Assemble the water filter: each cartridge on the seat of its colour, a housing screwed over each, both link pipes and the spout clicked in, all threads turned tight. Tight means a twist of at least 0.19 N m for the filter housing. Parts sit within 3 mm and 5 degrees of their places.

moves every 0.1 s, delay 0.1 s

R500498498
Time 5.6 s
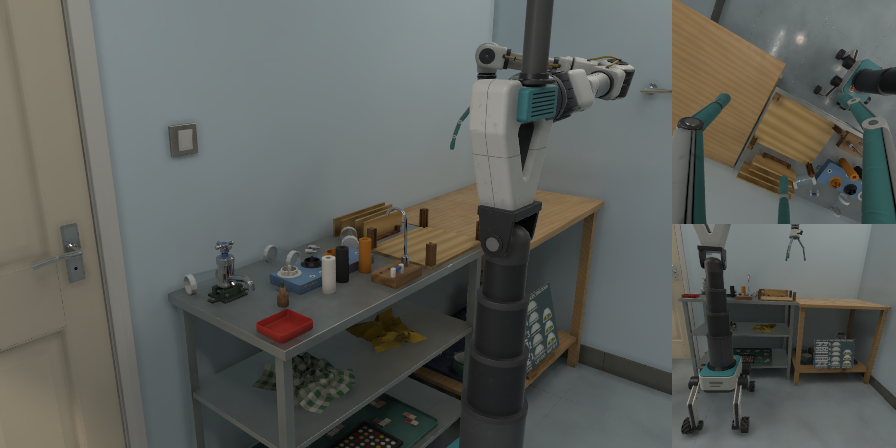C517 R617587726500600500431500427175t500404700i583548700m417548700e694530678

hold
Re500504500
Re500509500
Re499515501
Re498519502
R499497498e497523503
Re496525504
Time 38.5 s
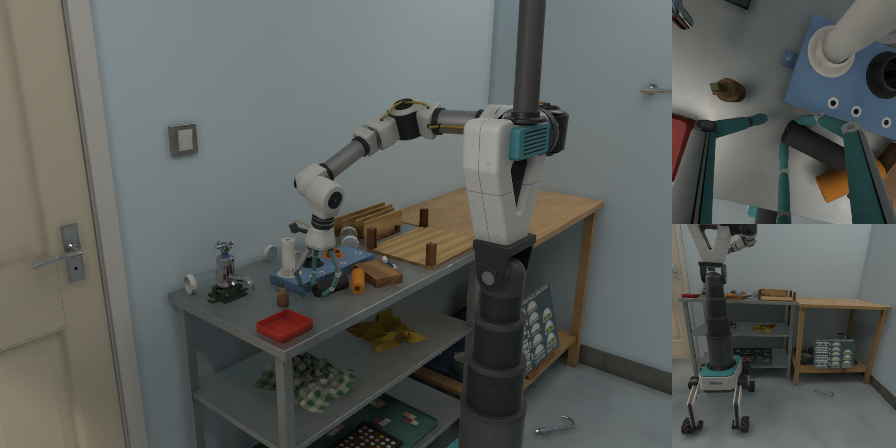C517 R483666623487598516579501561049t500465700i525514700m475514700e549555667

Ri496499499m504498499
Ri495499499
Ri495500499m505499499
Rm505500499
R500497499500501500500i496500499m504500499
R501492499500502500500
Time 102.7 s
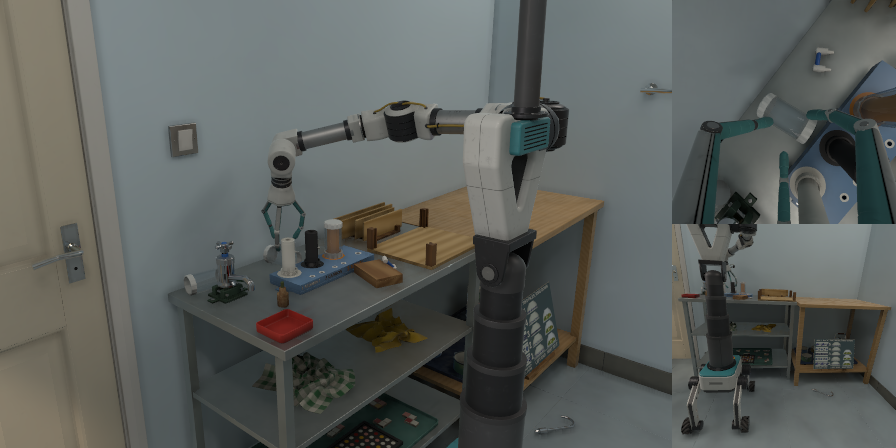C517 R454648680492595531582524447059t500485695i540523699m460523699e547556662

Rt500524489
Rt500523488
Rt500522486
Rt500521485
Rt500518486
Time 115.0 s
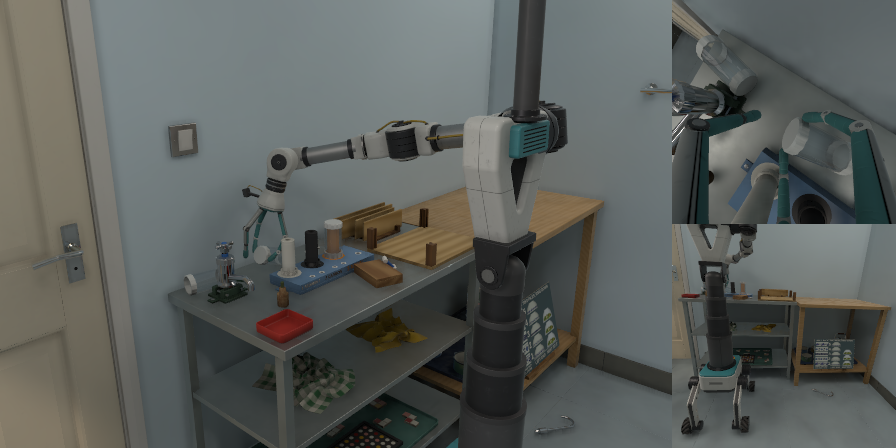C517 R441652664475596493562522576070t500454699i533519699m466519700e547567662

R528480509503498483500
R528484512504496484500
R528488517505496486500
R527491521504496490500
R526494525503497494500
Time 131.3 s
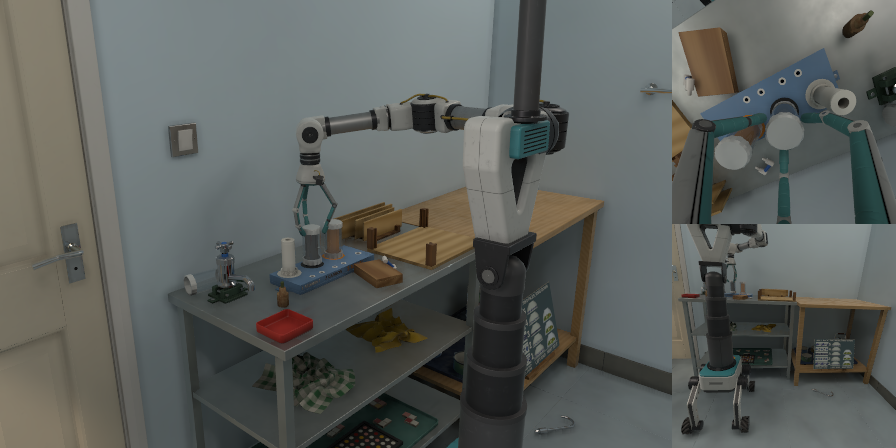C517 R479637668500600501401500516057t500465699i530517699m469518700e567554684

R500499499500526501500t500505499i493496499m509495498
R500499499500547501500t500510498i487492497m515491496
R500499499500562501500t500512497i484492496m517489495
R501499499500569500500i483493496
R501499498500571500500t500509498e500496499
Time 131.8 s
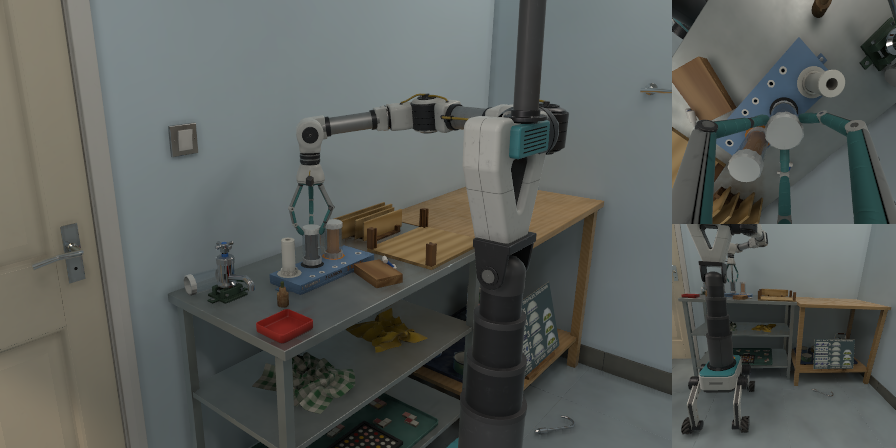C517 R479637668499600501422499563052t500468698i529515699m471518699e567554684

R501499498500572500500
R501499499500572501500m514489496
R501499499500572501500i484494496
R502498499500572501500
R502498498499572501500
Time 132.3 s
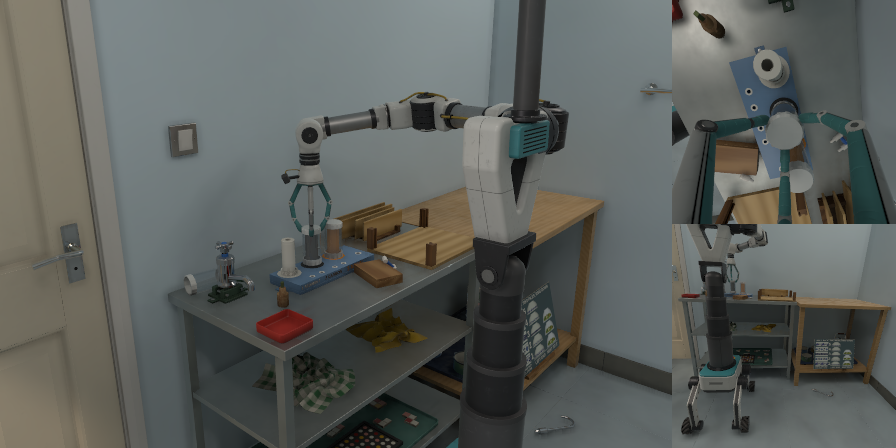C517 R479637668499600501513499599052t500469698i529515699m472518699e566552684

R502499498499572500500i482494496
R502499498499572500500
R502499497500572500500
R502499497500572500500
R502499497500572500500e497496498
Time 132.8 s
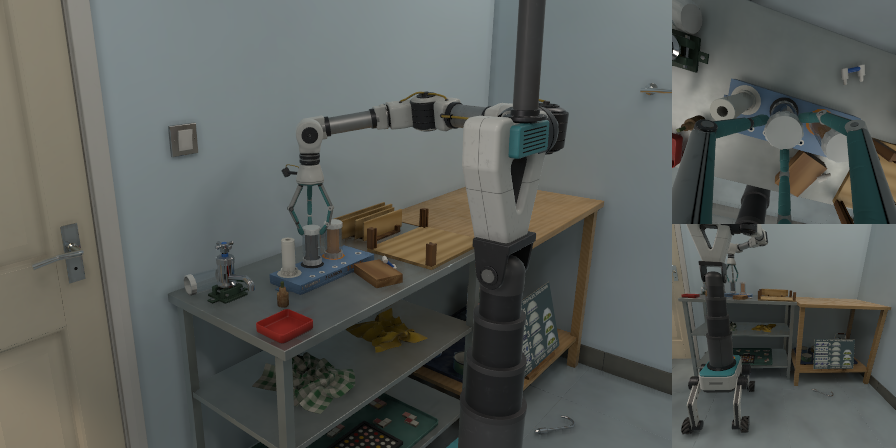C517 R479637668499600501592500540052t500468698i529514699m472517699e567552684

R501499497500572500500
R501498497500572501500t500511498i482496496m514492497
R501499496500572501500
R501499497500572501500
R501499497499572501500
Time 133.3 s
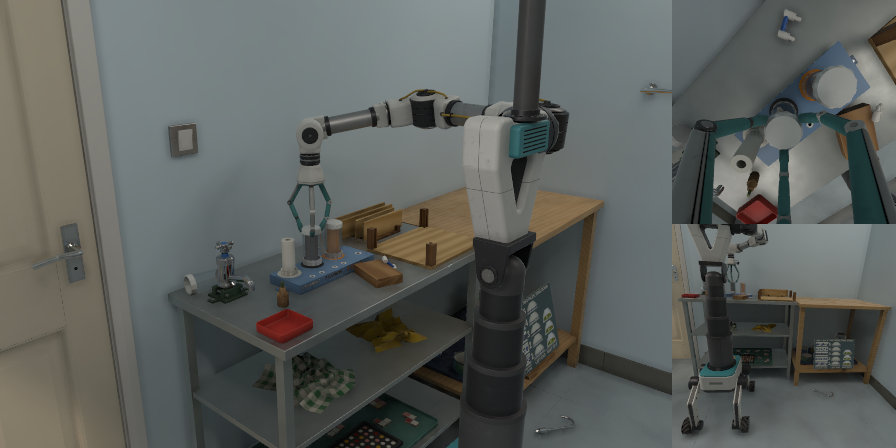C517 R479637668499600501581501442052t500467698i528514699m471516699e566550684

R500499497499572501500
R500499497499572500500
R500499497500572500500
R500499497500572500500i484495496m516493496e498496498
R500499497500572501500
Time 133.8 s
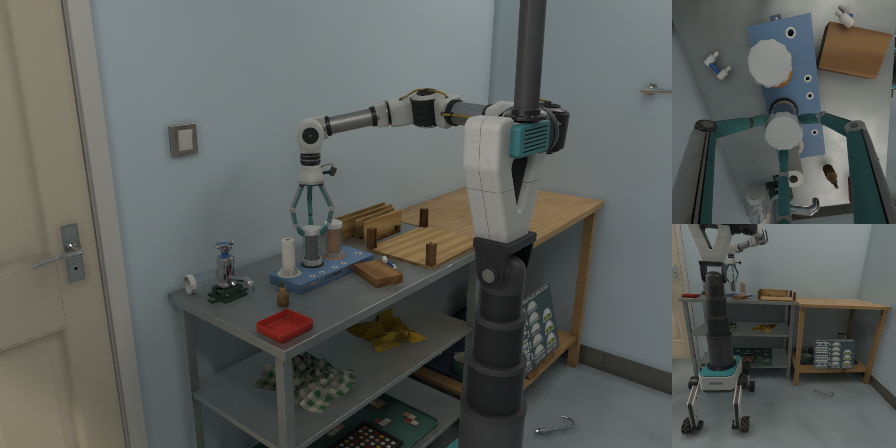C517 R479638668500600501492501400052t500467698i528514699m471517699e566549684

R500499497500572501500
R500498498500572501500
R500498498500568500500
R500498498500549500500
R500499498500527500500t500510498i486495496
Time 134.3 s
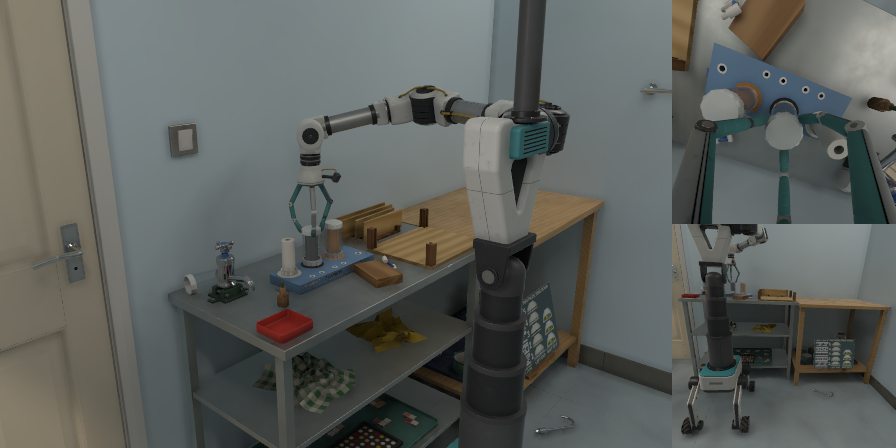C517 R479638668500600501412500452052t500468698i528515699m471517699e566547683

hold
hold
R500498498500501500500i485494496m517492496
hold
hold
R500498498500498500500t500505499i492497498m509496498
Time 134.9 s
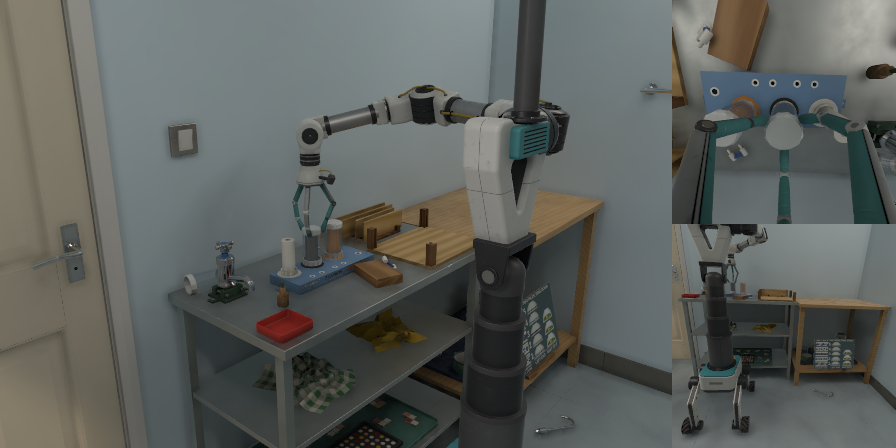C517 R479638668500600501406500467052t500468698i528515698m471518699e566547683

R500498498500493500500t500501500i500501500m500499500
R500498498500474500500t500499500i501501500m499501500
R500499499500454500500t500498500i502501500m499501500
R500499499500438500500t500498500i502501500m499502500
R500499499501431500500t500498500i503501500m499502500
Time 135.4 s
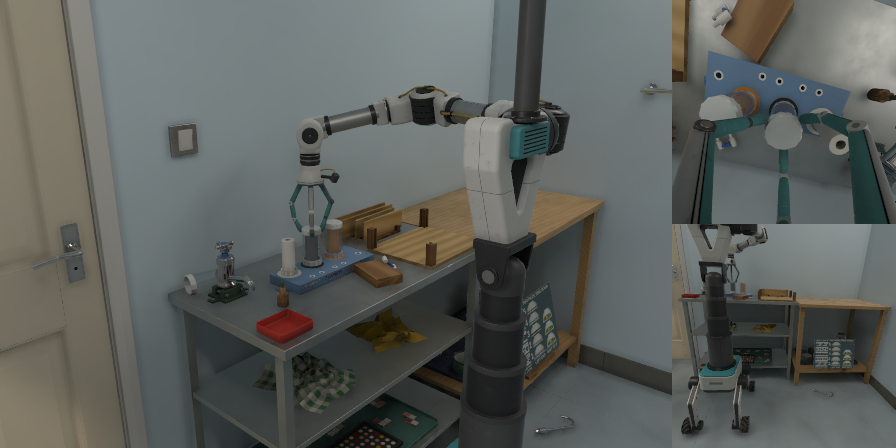C517 R479638668500600500428500431058t500465699i530516698m468518699e566548683

R500499499501428500500i502501500m499501500
R501499499501428499500e498502499
R501499498501428499500
R500499498501428499500t500499500i501501500
R500500498500428499500
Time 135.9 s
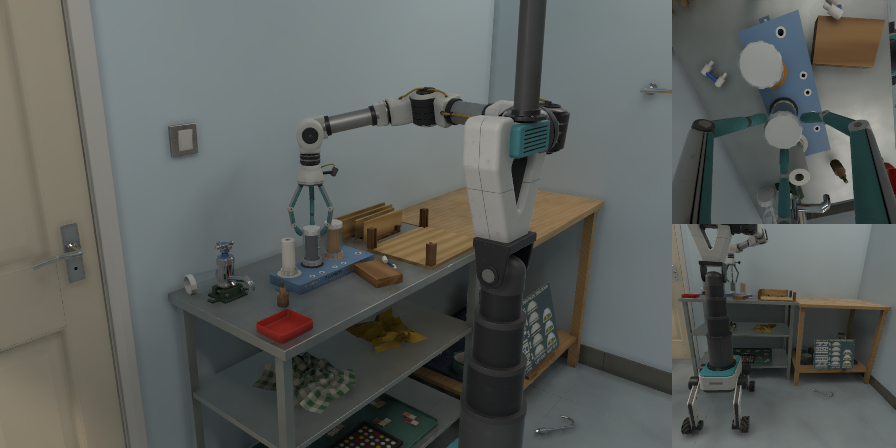C517 R479638668500600501522501402061t500463699i532517698m468519699e566549684

R500499499500428499500
R500499499500427500500
R500498499500427500500t500499501i501501501
R500498499501427500500m499500500
R500499499501428500500
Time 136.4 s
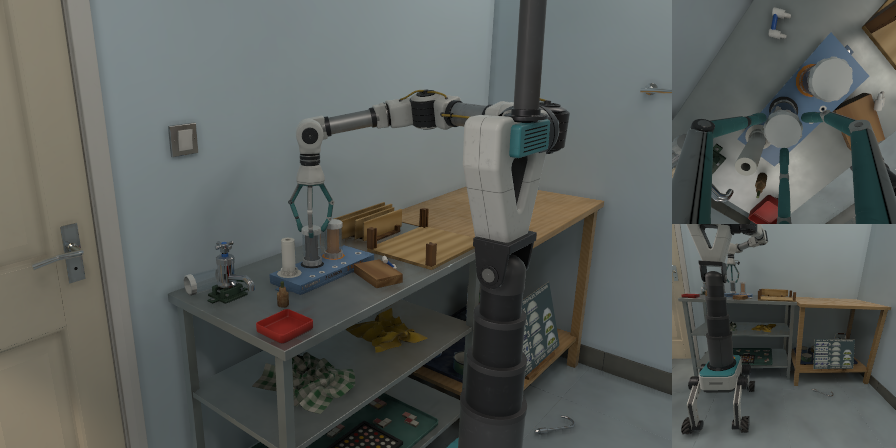C517 R479637668500600500595501469063t500462699i533519699m467519699e566551684

R500499498501428500500
R501499498500428499500
R501499498500428499500
R500499499500428499500
R500499499501428500500
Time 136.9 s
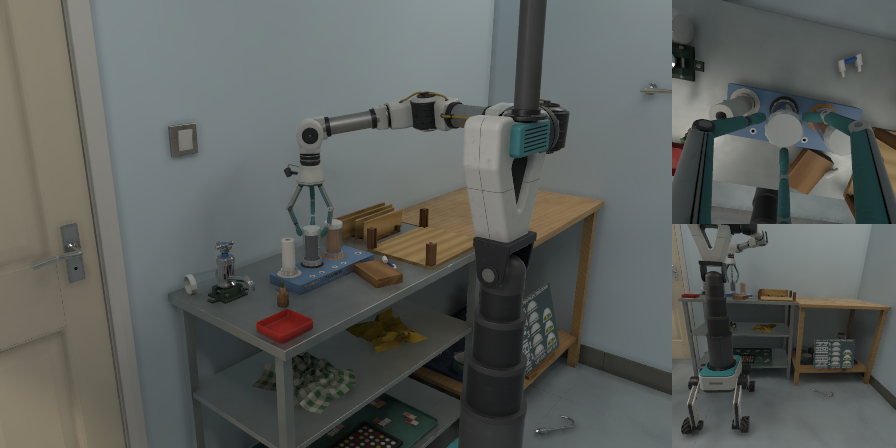C517 R479638668500600500576500565064t500462700i533519699m467519699e566552684

R500499498501428500500
R500499498500428500500
R500499498500427499500
R500499499500427499500
R500499499501427499500e499499499
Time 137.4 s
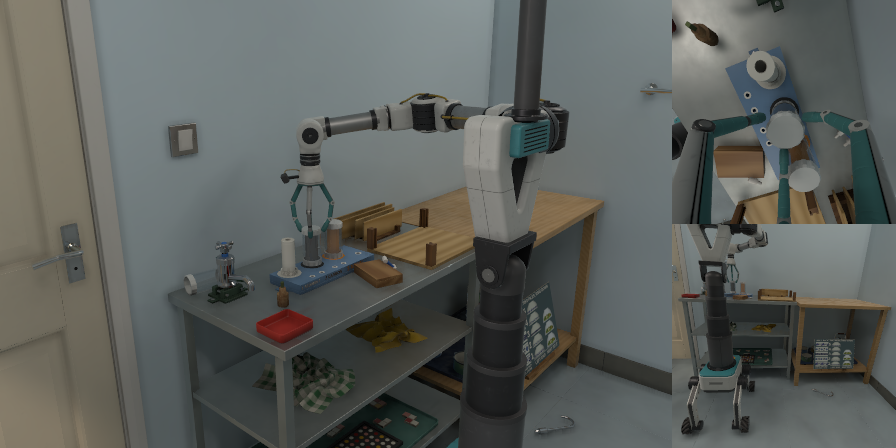C517 R479638668500600501483499598064t500462700i533519699m467519699e567554684

R500499499501428500500
R500498498500428500500
R501499498500428499500
R501499498500432499500
R500499499501451499500
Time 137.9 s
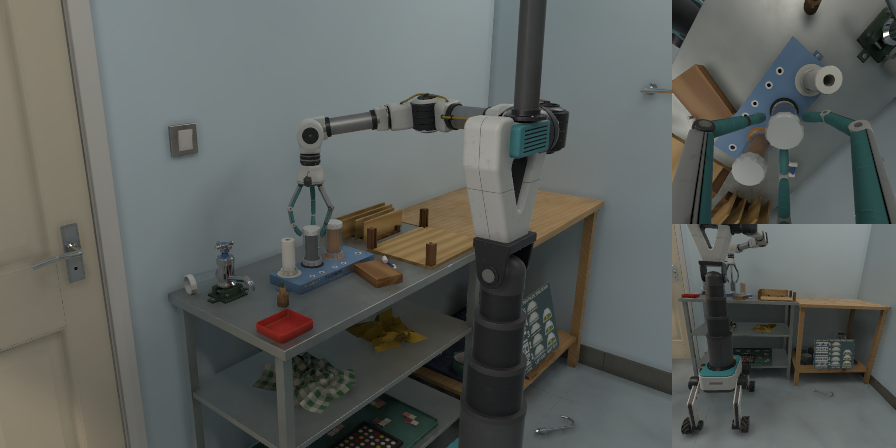C517 R479638668500600501407499537064t500462700i533519699m467519699e567554684

R500499499500473500500
R500499499500489500500
hold
hold
hold
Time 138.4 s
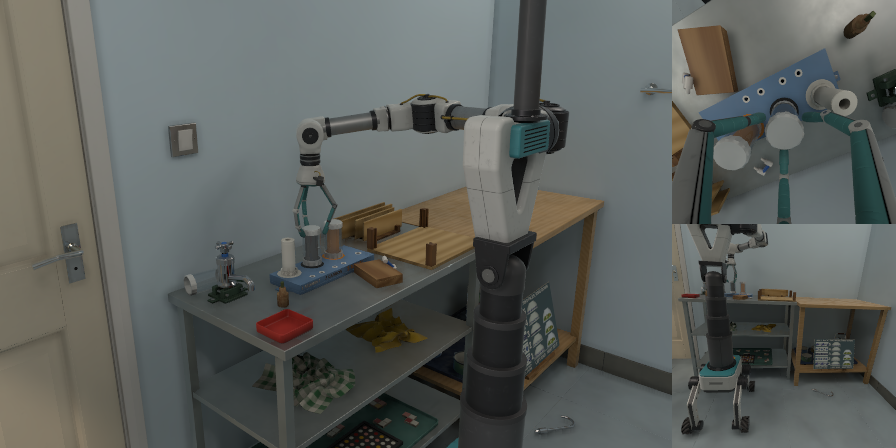C517 R479638668500600500401500513064t500462700i533519699m467519699e567554684

R500499498500502500500t500505500i496498500m504498500
R500499498500504500500
R500499498500505500500i496498500
R500498498500509500500t500502499i497499499m503498499
R500499498500526500500t500506498i492496498m509495498
R500499498500546500500t500511497i486492496m515491496
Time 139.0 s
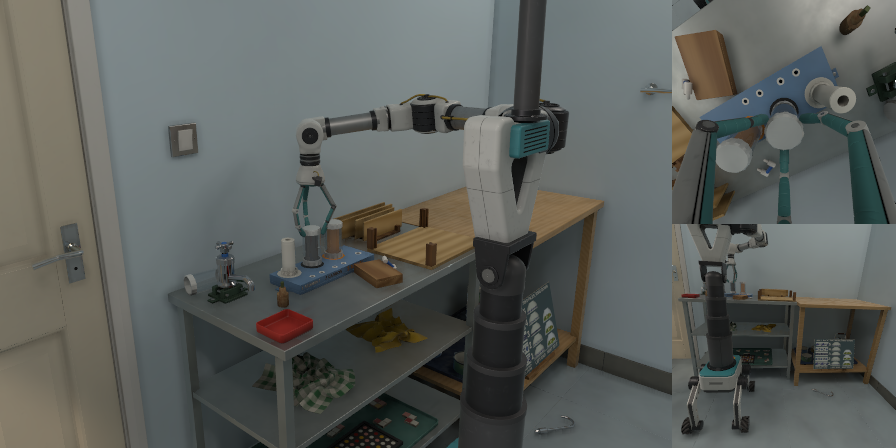C517 R479638668500600500403500525055t500468699i529516699m470519699e567554684

R501499498500562500500t500512497i484491496m517489496
R501499498500569501500i484492496
R501498498500571501500
R501498499500572501500t500510498
R501498499500572500500t500509498i484493496m514488496e499496499
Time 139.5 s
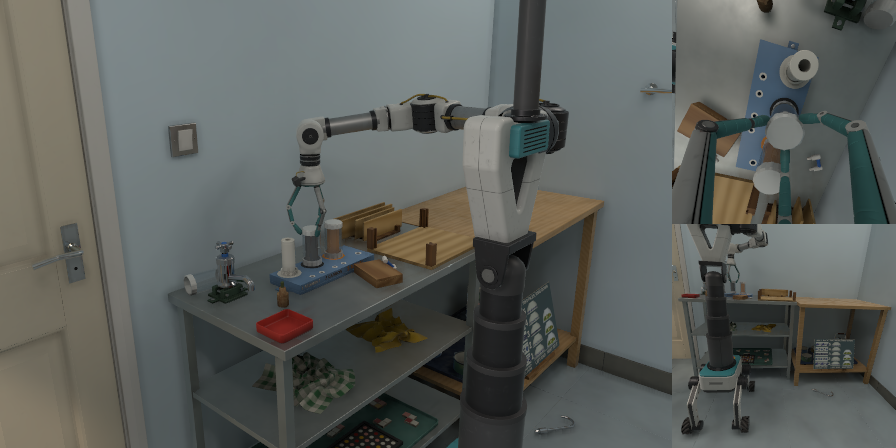C517 R479638668499600501463499593052t500469698i529515699m472519699e567554684

R501499499500572500500
R501499498500572500500i484495497m512489497
R501498498500572501500
R501498498500572501500i482494496m513489497
R502499498500572501500
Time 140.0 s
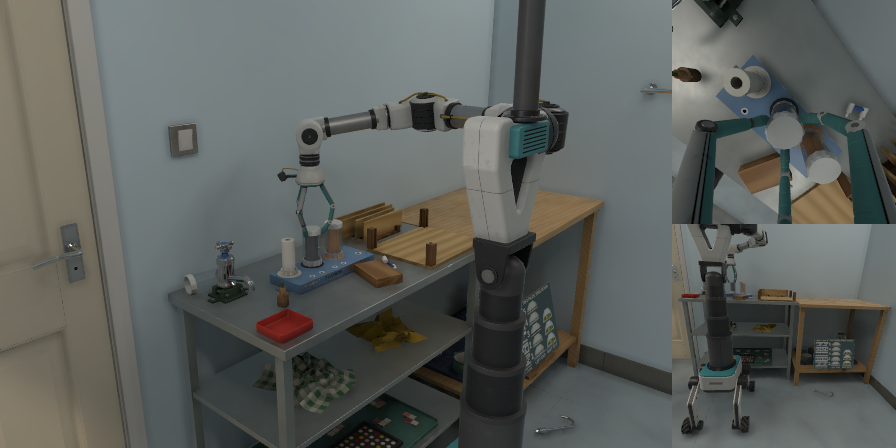C517 R479638668499600501560500580052t500469698i529515699m472518699e566552684

R502499498499573500500
R502499498499572500500
R502499498500572500500
R501499497500572500500t500511498i483496496m512491497
R501498497500572501500e498496499
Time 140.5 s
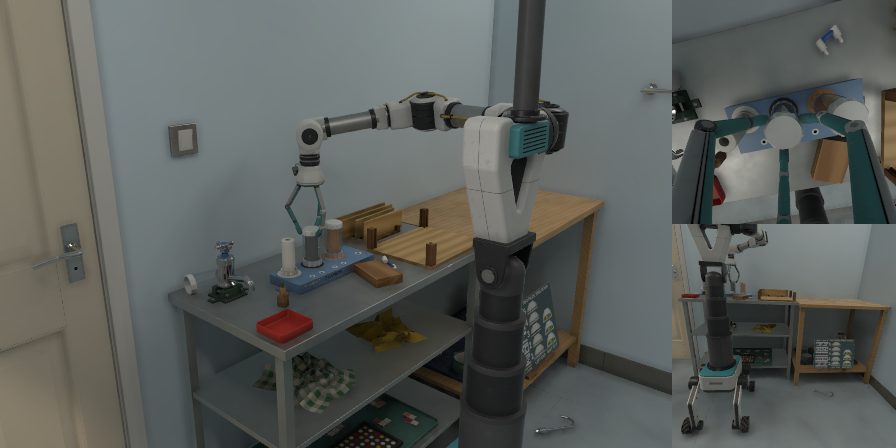C517 R479638668500600501599500489052t500467698i528514699m471516699e566552684

R501499497500572501500
R501499497500572501500
R501499497500572501500
R500498497500572501500i485496497m515492497
R500498497499572501500
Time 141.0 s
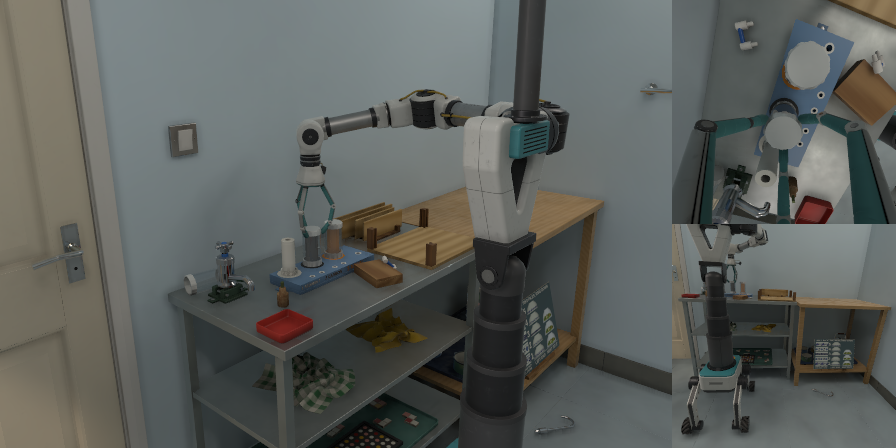C517 R479638668499600501542501409052t500467698i527515699m470516699e566550684

R500499497499572500500
R500499497499572500500
R500499497500572500500e496495497
R500499497500572500500t500510498i487496497m515493496
R500499497500572501500
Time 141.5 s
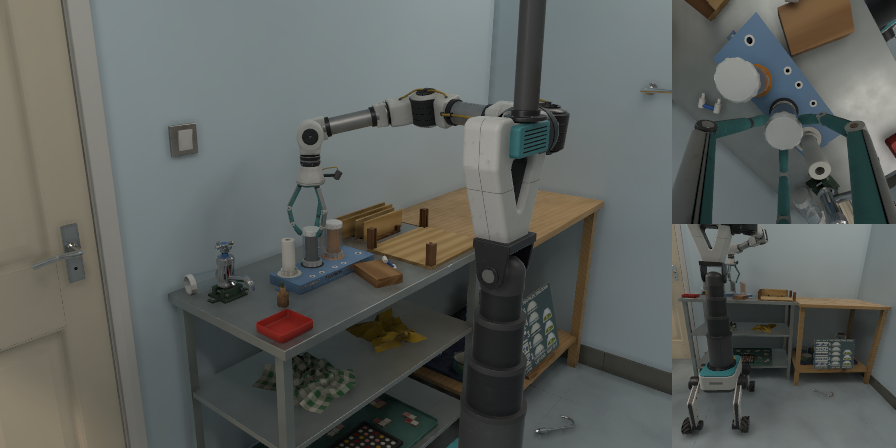C517 R479638668500600501445500417052t500468698i527515699m470517699e566548683

R500499498500569501500
R500498498500550500500
hold
Rt500510498i486495497m516491496
hold
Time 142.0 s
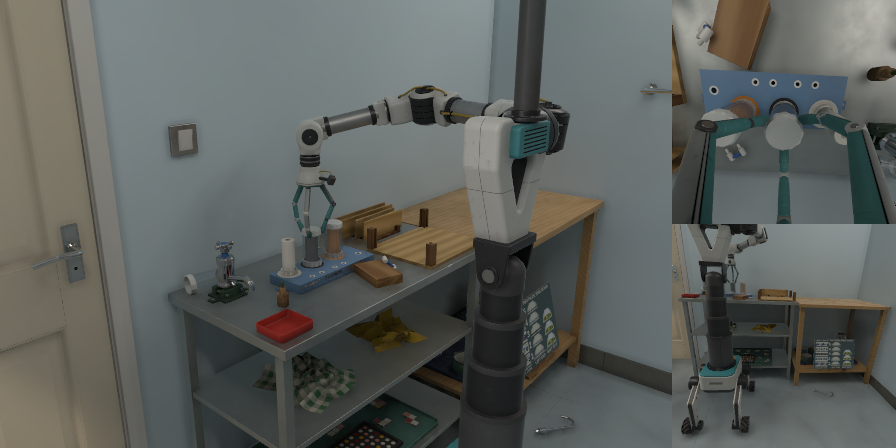C517 R479638668500600501406500466052t500468698i527515699m470517699e565547683

hold
hold
R500498498500499500500t500505499i493497498m508496498
R500498498500494500500t500501500i500500501m500500501
R500499498500475500500t500499500i501501500m499501500
R500499499501455500500t500498500i502501500m499501500
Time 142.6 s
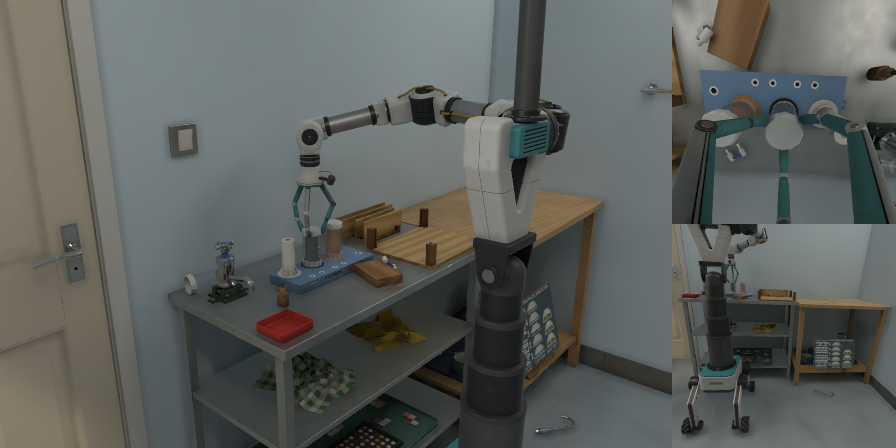C517 R479638668500600500409500459055t500467699i528516699m468517700e566547683

R500499499501439500500t500498500m499501500
R500499499501433500500t500498500i503501500m498501500
R500499499500431499500m499501500
R501499499500430499500
R501499499501430499500i502501500
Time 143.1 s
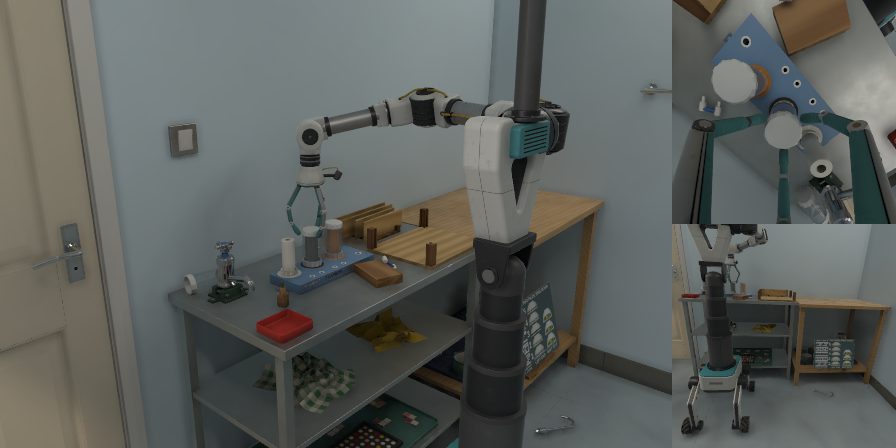C517 R479638668500600500477500403060t500464699i531517699m467519699e566549683

R500499499501430500500t500499500i502502500
R500499498501430500500
R500499498500430499500t500499501
R500499498500430499500t500499501
R500499498500430500500i501500501e499502500
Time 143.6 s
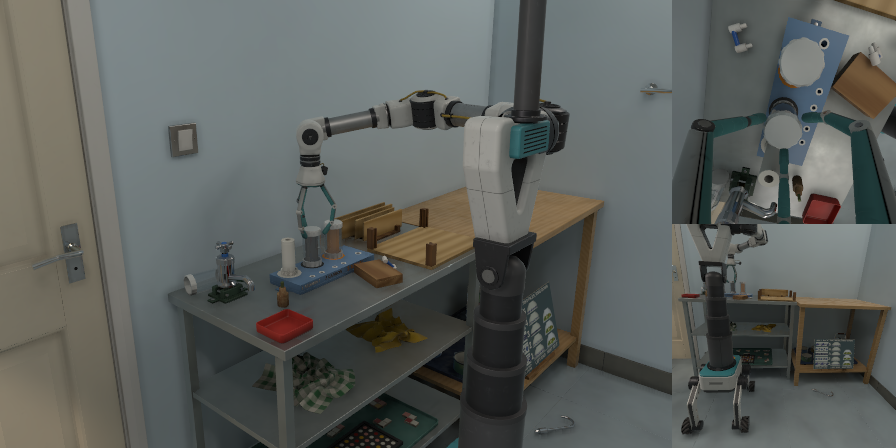C517 R479638668500600500570500428063t500462699i533519699m467519699e566551684

R500499499501430500500t500499500
R501499499501430500500
R500499499501430500500
R500499498500431499500
R500499498500431499500
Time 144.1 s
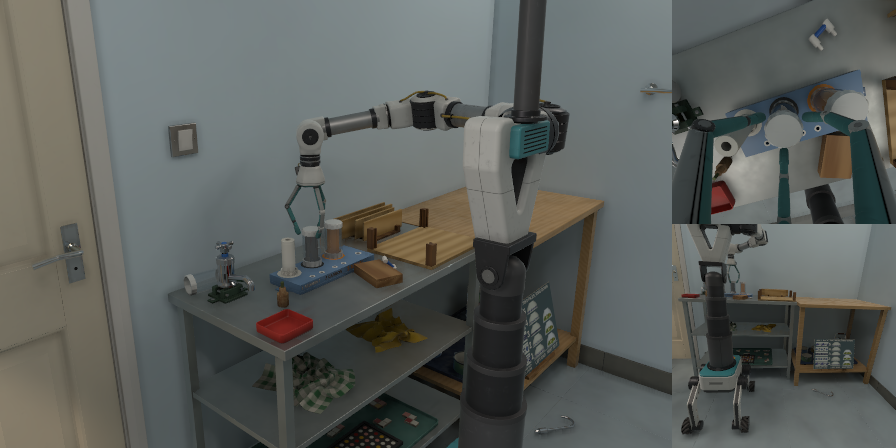C517 R479638668499600501598500520064t500461700i534519700m467519699e566552684

R500499498500434499500
R500499499500452500500
hold
R501499499
R501499498501497500500
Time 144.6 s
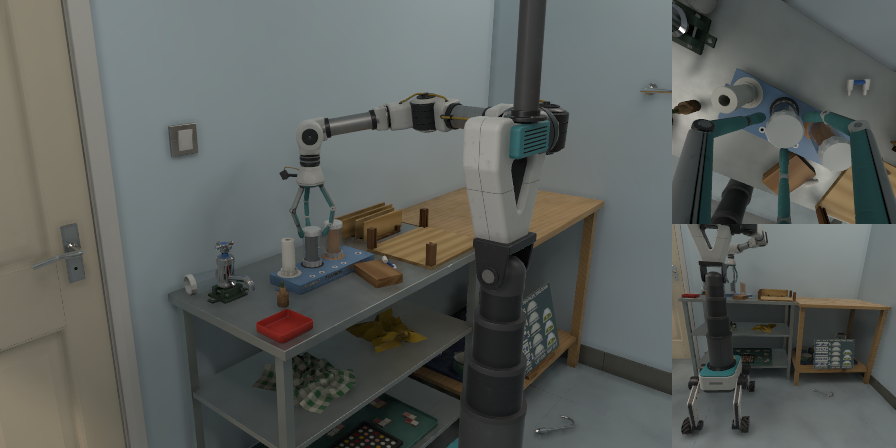C517 R479638668500600500569500572064t500461700i534519700m467519699e566553684

hold
R500498498
R500498499500501500500t500505500i495498500m504498500
R500498499500503500500
R500499499500504500500t500505500i495498500m504498500
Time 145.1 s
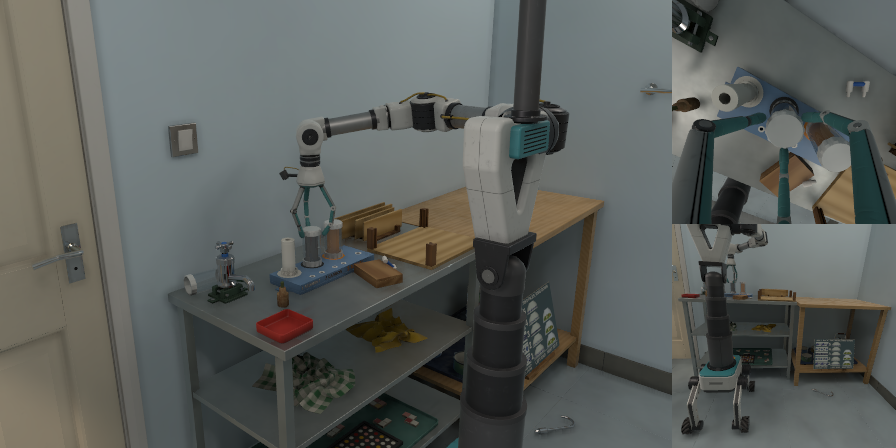C517 R479638668500600501569500572058t500465700i531518700m470518699e566553684

R500499498500505500500t500503499i495497499m504497499
R500499498500515500500t500508498i488493497m510494497
R500499498500533500500t500513496i480489494m517490495
R500499498500549501500t500513497
R501499498500559501500
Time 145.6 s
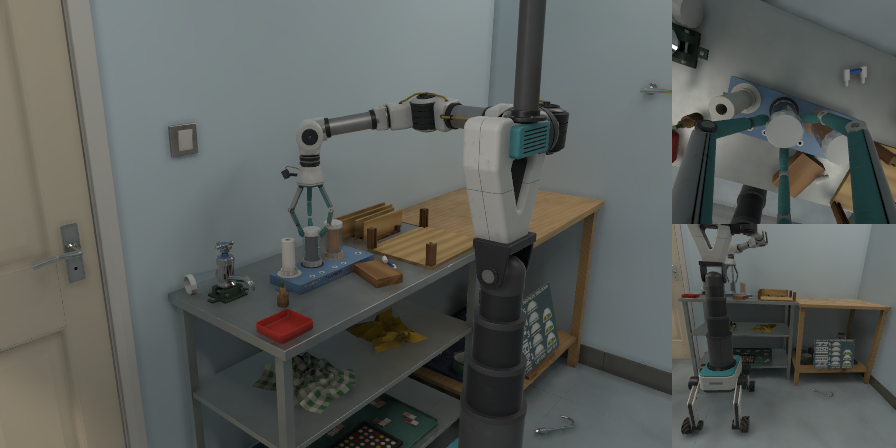C517 R479638668500600501588500548052t500468698i530516699m473516698e566553684

R501499498500563501500
R501499499500564500500i480491495e500497499
R501499499500564500500
R501499498500564500500
R501499498500564501500
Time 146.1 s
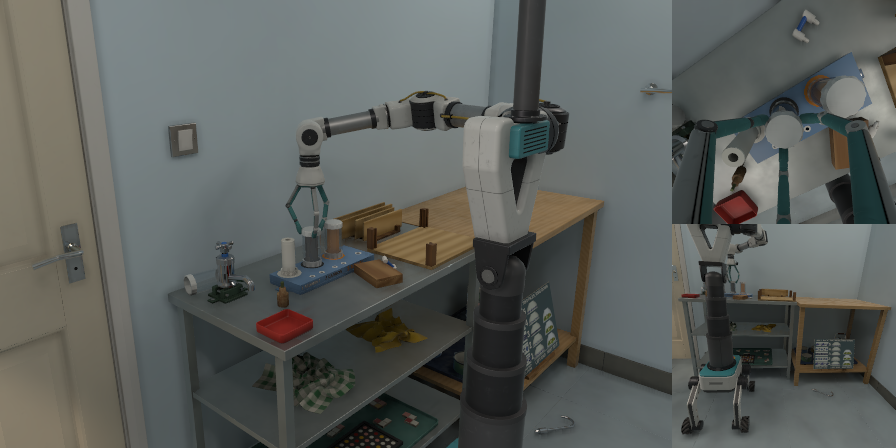C517 R479639668500600501592501461052t500467699i529516699m473515698e566551684

R501499498500564501500
R501499498500564501500i482492495m516493496
R501499498499564501500
R501499498499564500500
R502499498499564500500e499496499
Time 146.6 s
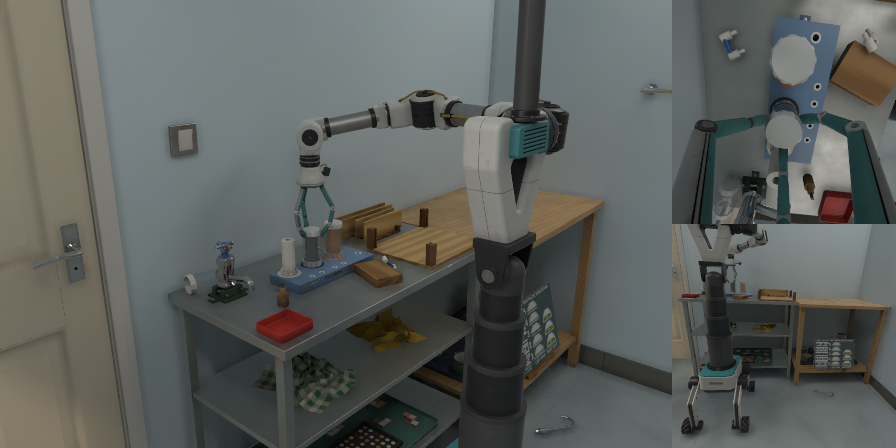C517 R479639668499600501525501403052t500467699i529516699m472515699e566551684

R502499498500564500500
R502499498500564500500
R502499497500554500500
R502499497500535500500i479497495m513488496
Ri478501496m511482496
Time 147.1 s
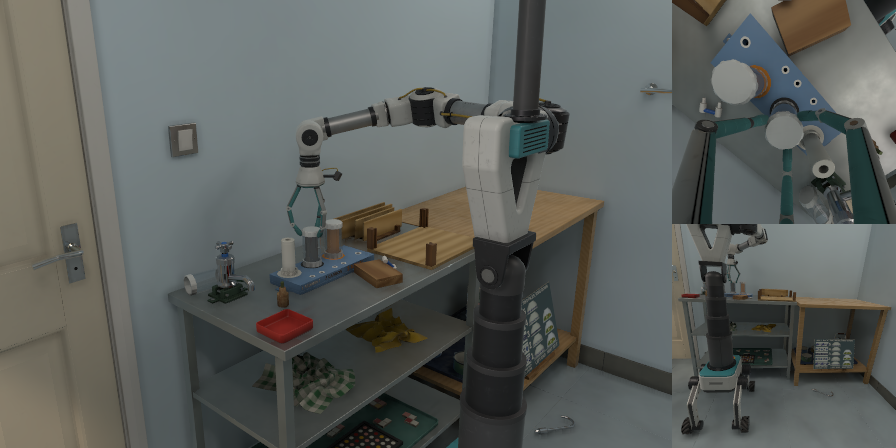C517 R479639668500600501449501414052t500468698i530510698m476523698e566549683

Ri480505497m509479496
Rt500511498i480507497m507477496
Ri481507497m506477496
R500499498500504500500t500513497i480503496m508474495
R500499499500518500500t500515497i479501496m510473495
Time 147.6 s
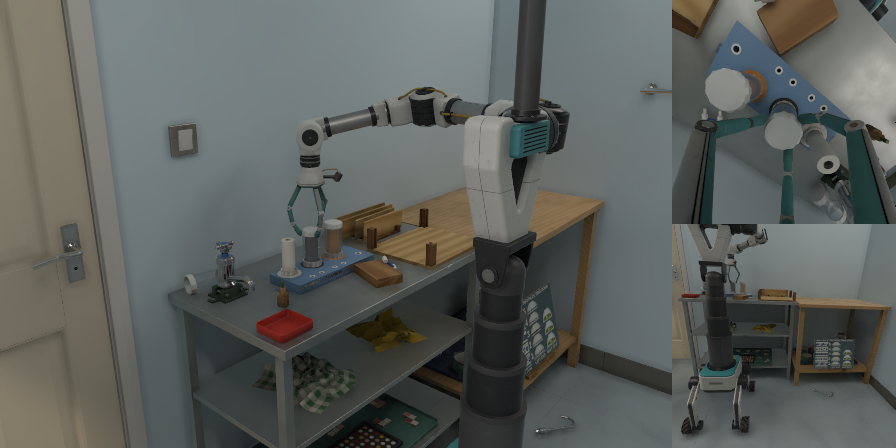C517 R479639668500600501445501416051t500467699i527514698m475522698e566548683

R500499499500532500500i479501496m510473494
R501499499500531500500i479502496
Ri479506496
Ri485500497
Rt500516496i487500497m506471495
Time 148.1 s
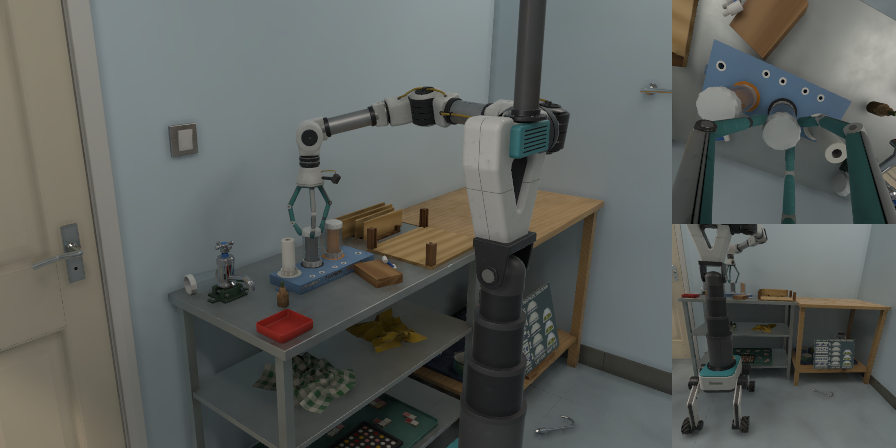C517 R479639667500600501424500435050t500465699i523517698m479524698e565548683

hold
Ri488499497m505472495
R501498501t500508499i494500499m505490499
Rt500500501i500501500m500501500
R501494501t500499500i500501500m499500500
R501488501t500498500i501501500m497499500
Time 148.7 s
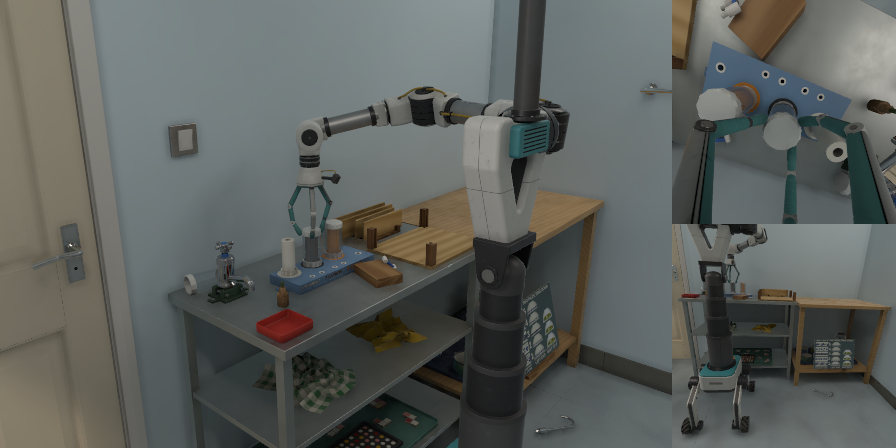C517 R479638667500600501423500436054t500465699i525517699m480528698e566548683

R503482498t500497500i501501500m497498500
R507478494500500500500t500497500i501501500m497499500
R516478485500498498500t500492500i510504500m489500500
R528480475500495496500t500487500i516507500m482501501
R539483466500492494500t500483500i519508500m479502501
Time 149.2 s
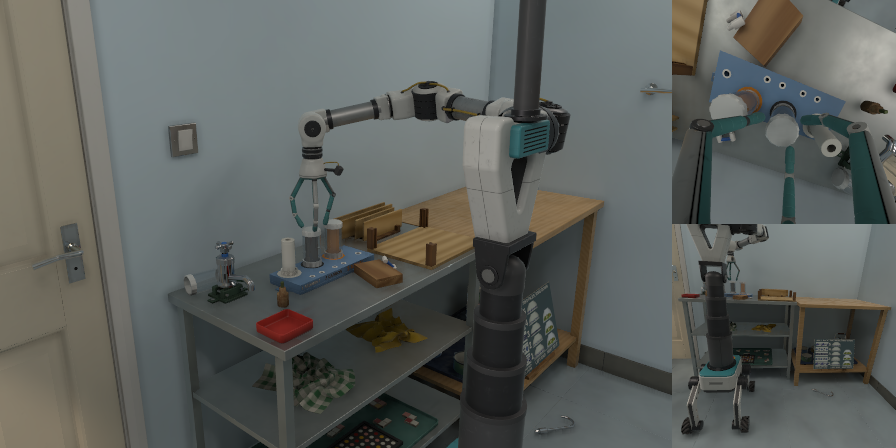C517 R484631664501600501424502435072t500456699i535522699m467527699e568543685

R546485460499490492500t500482500i517508500m481504500
R550488457498489491500t500482500i516508500m484506500
R550489456498488490500t500483500i516509500m484508500
R550491456498487489500t500483500i516509500m484508500
R550491456497486488500t500483500i516509500m484508500e501492499
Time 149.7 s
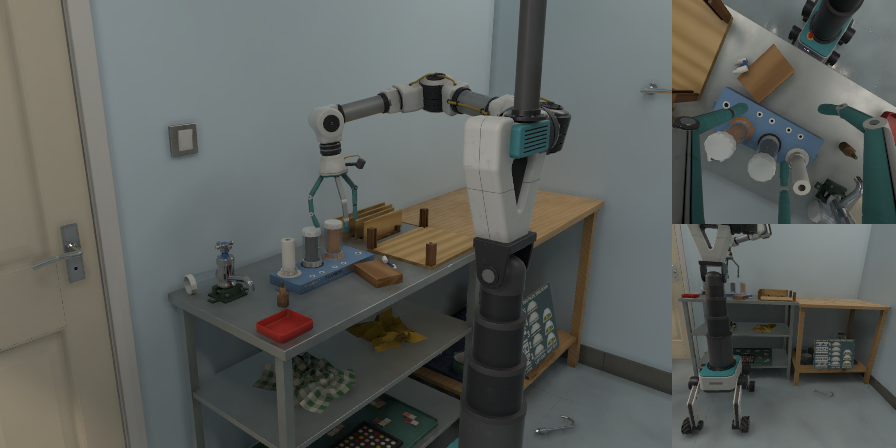C517 R505626648513599500435509424130t500427699i561535699m439536700e573538687

R550492456496486488500t500483500i515509500m485508500
R550492457496485487500t500486500i513507500m487508500
R551494457496486488500t500493500m492505500
R551494456495486488500
R551495456495487489500t500501500
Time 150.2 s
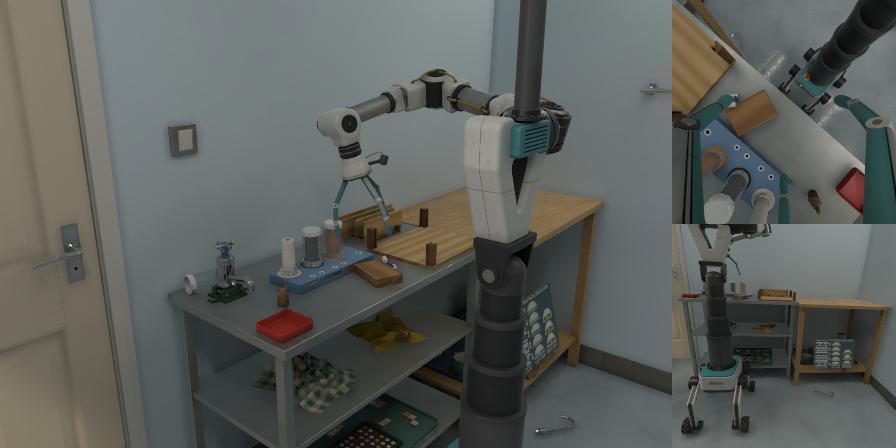C517 R527623630529596500454514412171t500408699i579545699m421546700e572536686

R551495456495488489500
R550497457495490490500
R548499459496491492500
R541502465497493494500
R530505474497495496500
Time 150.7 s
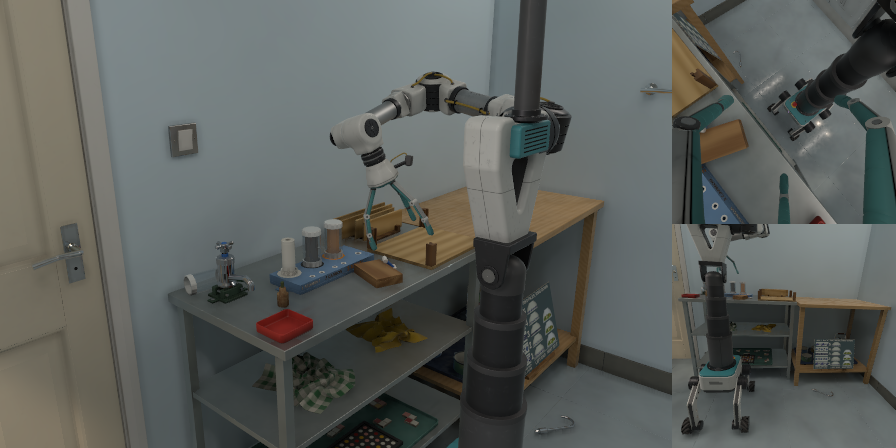C517 R548622614541591500470513406170t500409699i579545699m421546700e569538684

R518506484498498497500
R509505492499499498500
hold
R501500498
hold
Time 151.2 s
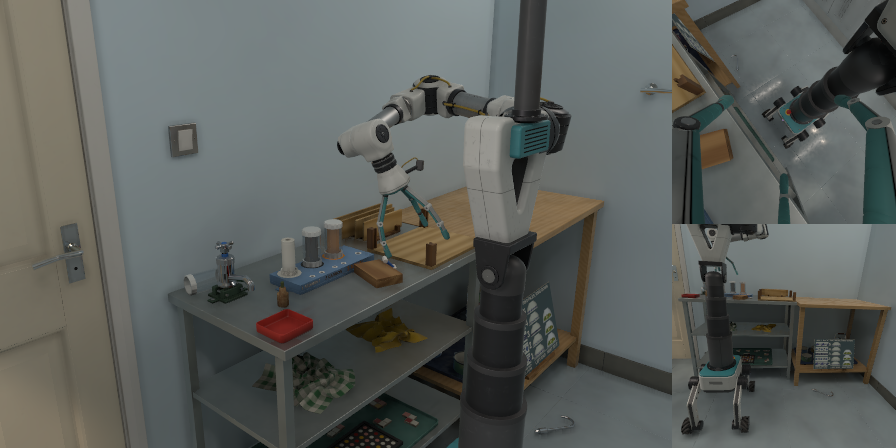C517 R553624610543590499472512405170t500409699i579545699m421546700e568540684

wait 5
R499500499
hold
hold
hold
R500499498
B500506500
B500515500
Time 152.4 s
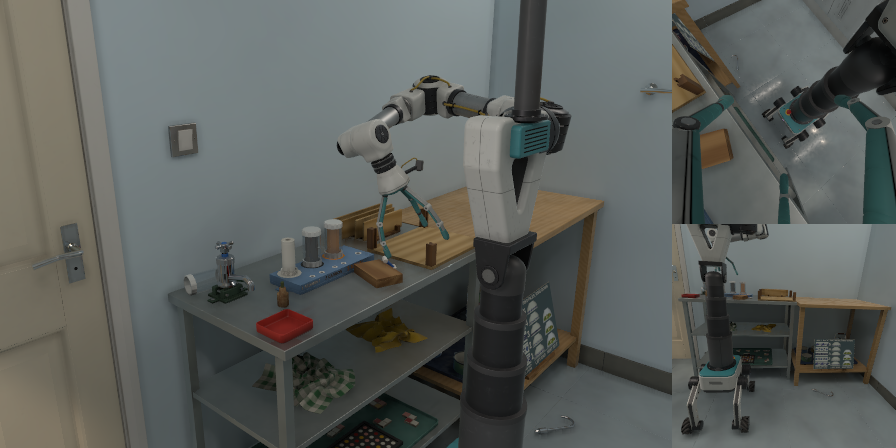C517 R552624610543590499472512405170t500409699i579545699m421546700e567540683

B500527500
B500538500
B500548500
B500555500
B500560500
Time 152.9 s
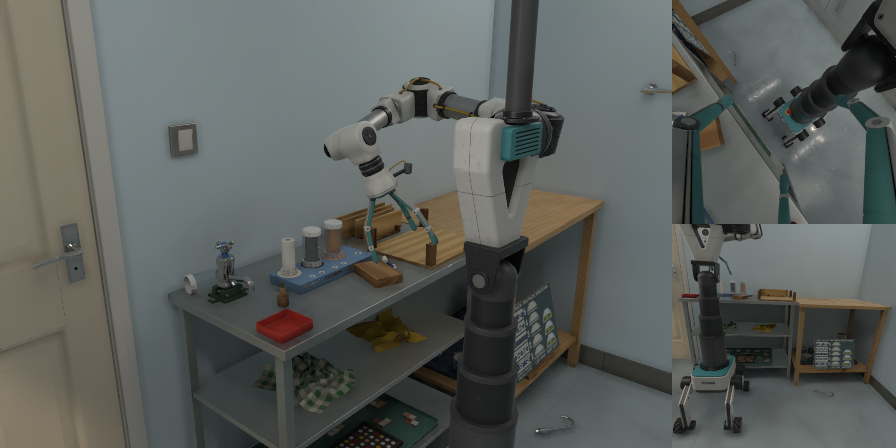C517 R540624596543590499472512405170t500409699i579545699m421546700e550540666

B500564500
B500566500
B500566500
B500564500
B500562500
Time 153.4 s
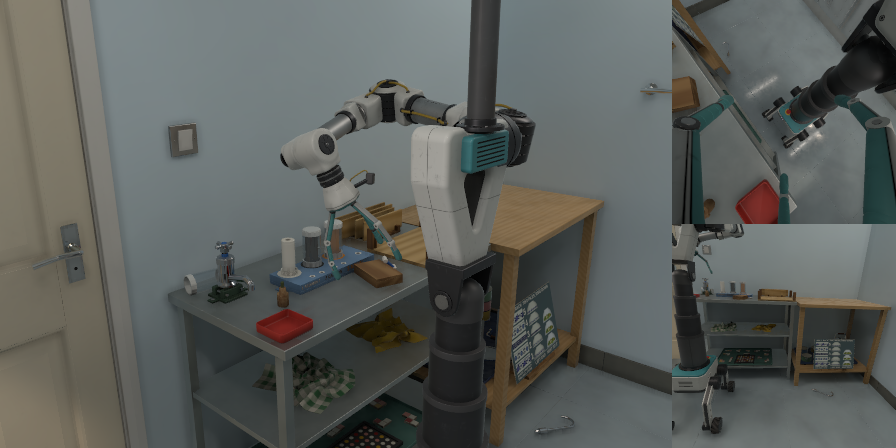C517 R515624570543590499472512405170t500409699i579545699m421546700e527540642

B500557500
B500550500
B500541500
B500532500
B500521500
